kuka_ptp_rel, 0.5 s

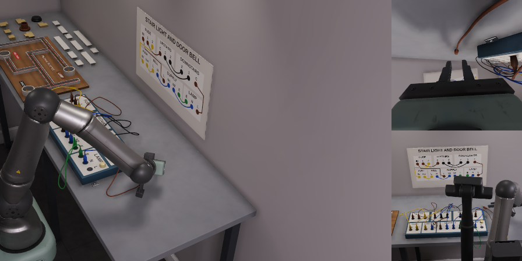R joints 19 14 -11 122 75 62 51, 518 -54 53, 56 64 -53, -75 66 0, 25. Torso joints 341. Base. Camera -151 -1177 1168, 49 64 -59, 83 -55 9

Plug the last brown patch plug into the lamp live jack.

PTP_REL {A1 -3.01, A2 2.49, A3 2.59, A4 2.93, A5 10.20, A6 -8.17, A7 -3.89}
